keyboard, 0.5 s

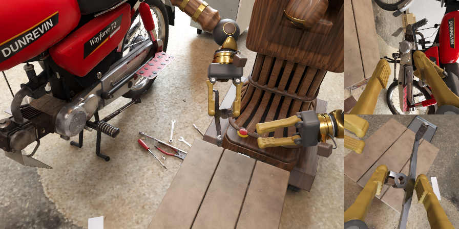R 139 519 511, -4 64 -77, -100 -1 4, 47. L 231 534 439, -96 29 3, -29 -96 1, 40. Camera 1064, 0 72 69, 100 -1 0

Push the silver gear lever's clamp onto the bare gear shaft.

R> r1 x9
